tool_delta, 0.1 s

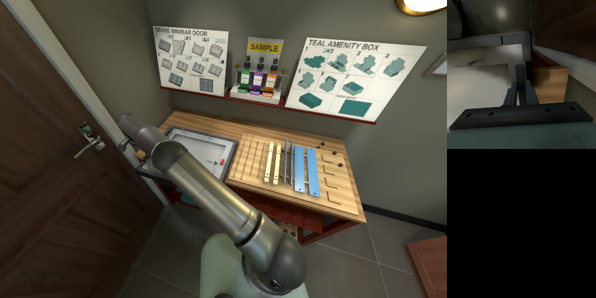R -402 620 512, 2 100 6, -95 0 31, 16. Base. Camera 698, 0 75 66, 100 0 0

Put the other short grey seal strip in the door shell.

R500503501500500500484 B500500500
